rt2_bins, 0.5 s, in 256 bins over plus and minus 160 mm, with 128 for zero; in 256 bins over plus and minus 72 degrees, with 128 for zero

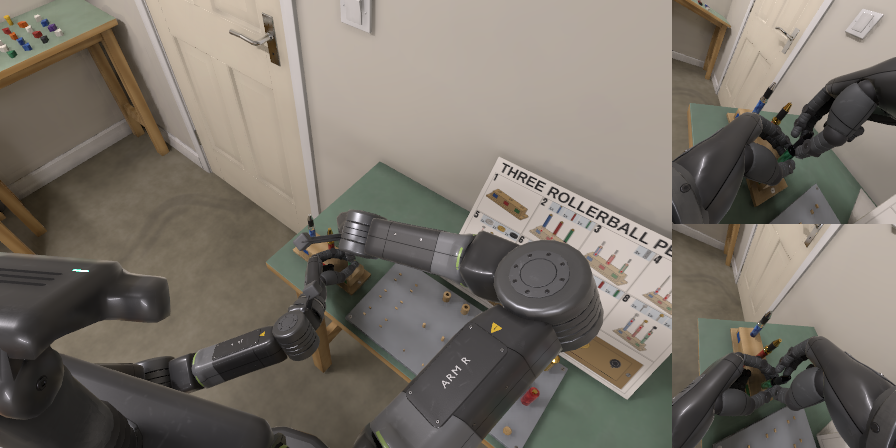R 511 -103 102, 0 -1 -100, 92 39 0, 18, tips 15 30 125, 24 63 126, 6 64 126, -10 40 66, -22 39 60. L 512 -101 59, 73 -61 -31, -64 -76 0, 10, tips 15 -33 124, 24 -57 125, 7 -58 126, -10 -43 56, -22 -42 51. Base. Camera 17 -259 868, 57 21 -79, 29 -96 -5

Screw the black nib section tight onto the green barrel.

0 128 128 128 128 128 142 206 128 128 128 128 128 128 128 128 128 128 128 128 128 128 128 128 128 128 128 128 128 255 128 128 128 128 128 128 128 128 128 128 128 128 128 128 128 128 128 128
